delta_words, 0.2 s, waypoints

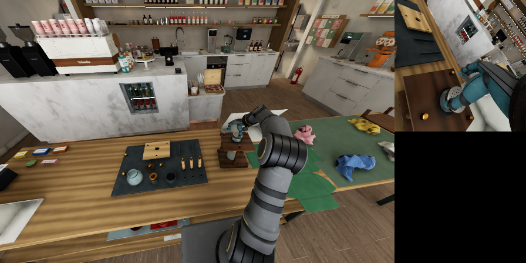R 219 517 579, -1 100 0, -55 -1 83, 68, tips 13 -1 104, 20 80 105, 6 79 105. Base. Head -9 41. Camera 1571, 0 66 75, 100 0 0

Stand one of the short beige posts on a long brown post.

R left 55 down 13 near 23 ccw 5 open 1t500499500i500500500m500500500 B500500500 E501500
